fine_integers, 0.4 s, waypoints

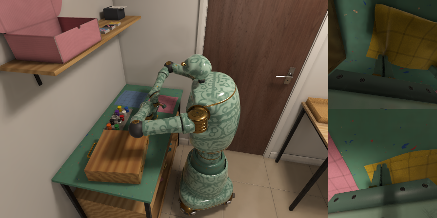R 444 -101 800, 0 -1 -100, -1 100 -1, 3. L 442 54 802, -1 -2 -100, 2 -100 1, 3. Base. Camera 62 998 1750, 22 -77 -60, -97 -25 -2
44430,-10074,80043,164,-31400,202,270,44239,5440,80162,31263,352,-125,254,0,0,0

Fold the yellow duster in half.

44291,-10056,79988,167,-31401,190,459,44097,5399,80008,31285,330,-157,0,1,9,2
